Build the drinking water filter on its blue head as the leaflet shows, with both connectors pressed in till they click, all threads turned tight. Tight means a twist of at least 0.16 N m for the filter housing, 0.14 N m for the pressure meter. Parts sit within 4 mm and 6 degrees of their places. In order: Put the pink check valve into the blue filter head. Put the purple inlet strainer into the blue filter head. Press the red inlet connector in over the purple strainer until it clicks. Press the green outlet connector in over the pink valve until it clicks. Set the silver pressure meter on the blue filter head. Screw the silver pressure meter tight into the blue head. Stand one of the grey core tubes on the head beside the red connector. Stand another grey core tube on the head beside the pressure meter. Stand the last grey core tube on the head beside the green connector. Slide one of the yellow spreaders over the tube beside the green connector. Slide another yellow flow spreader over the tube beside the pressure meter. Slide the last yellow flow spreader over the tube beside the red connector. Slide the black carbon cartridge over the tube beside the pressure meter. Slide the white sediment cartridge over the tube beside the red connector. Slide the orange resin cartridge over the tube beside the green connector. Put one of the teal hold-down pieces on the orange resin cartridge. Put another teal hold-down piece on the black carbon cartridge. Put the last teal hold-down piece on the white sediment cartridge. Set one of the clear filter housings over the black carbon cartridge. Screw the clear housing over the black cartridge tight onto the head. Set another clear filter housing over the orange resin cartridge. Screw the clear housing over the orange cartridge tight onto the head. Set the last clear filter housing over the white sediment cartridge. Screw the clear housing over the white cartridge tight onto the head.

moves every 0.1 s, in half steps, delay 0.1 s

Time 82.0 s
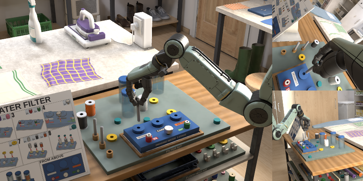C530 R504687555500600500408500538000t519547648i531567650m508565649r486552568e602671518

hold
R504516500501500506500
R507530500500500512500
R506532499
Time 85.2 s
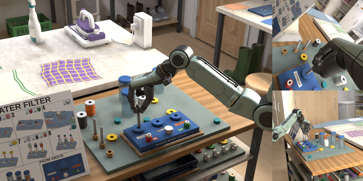C530 R504696555492600496408494538000t520548648i531567650m508565649r486552568e610673515

R500512500
R502508499500500500500
hold
hold
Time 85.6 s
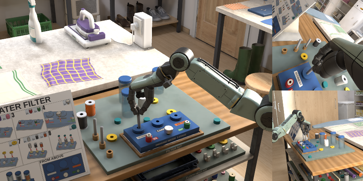C530 R504697555491600497408493539000t520548647i531567650m508565648r486552568e611673515

R500492500
R500476500
R497462499
R499458498
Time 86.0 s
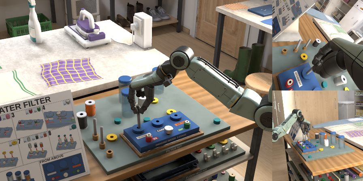C530 R504694555491600497408493539000t521548648i531567650m508565649r486552568e609673516

R502466499
R501476502
R501488502
R500496500
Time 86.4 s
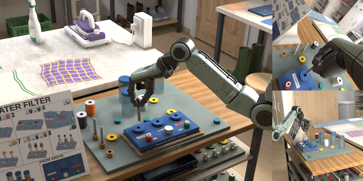C530 R504687555491600497408493539000t521548648i531567650m508565649r486552568e607672517

hold
hold
R500516500
R498530501
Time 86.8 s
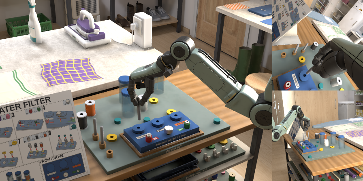C530 R504688555492600497408493539000t521548648i531567650m508565649r486552568e607673516

R498532501502500499500
R500526500
R500522500
R502520499
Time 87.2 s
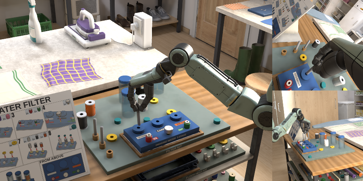C530 R504694555492600497408494538000t521548648i531567650m508565649r486552568e609673515

R502518499
R500516500
R498510501
hold
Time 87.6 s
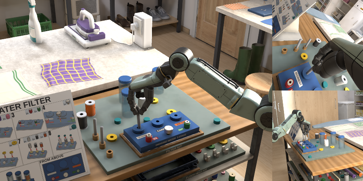C530 R504697555492600498408493538000t521548647i531567650m508565648r486552568e610673515

hold
R502492499
R502476499
R498462501
R500458500
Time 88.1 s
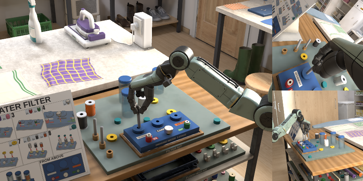C530 R504694555492600497408493538000t521548648i531567650m508565649r486552568e609673516

R500466500
R500476500
R500488500
hold
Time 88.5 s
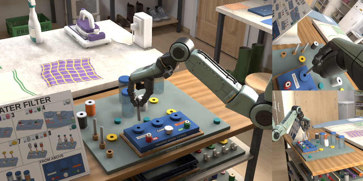C530 R504687555492600498408493538000t521548648i531567650m508565649r486552568e607672517

hold
R504514500504500507500
R507526500508502514500
R507532500507502512500
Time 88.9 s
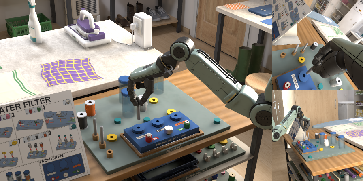C530 R504688555490599499408491538000t521548648i531567650m508565649r486552568e609673516

R504530500
R500526500
R498520501
R500512500
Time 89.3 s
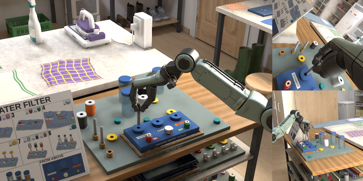C530 R504695555485599502409485539000t521548648i531567650m508565649r486552568e615674512

hold
hold
hold
hold
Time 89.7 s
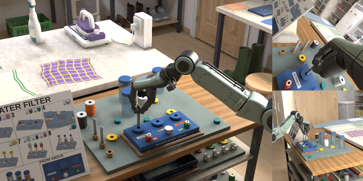C530 R505696555485599502409485539000t521548648i531567650m508565649r486552568e615674512

R497504499
R499508498
R500510500
R500512500
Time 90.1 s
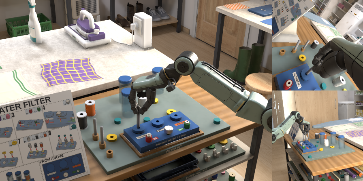C530 R504697555485599502409485539000t521548648i531567650m508565649r486552568e616674512

R500516500
R500518500
R500512500
hold
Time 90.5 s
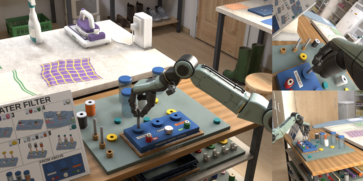C530 R504700555485599502409486539000t521548648i531567650m508565649r486552568e617674512

hold
Rt500505498i499496498m500498499r500499500
Rt499497500i499502500m500504501r500498505
Rt499489501i500509500m501511501r500499507
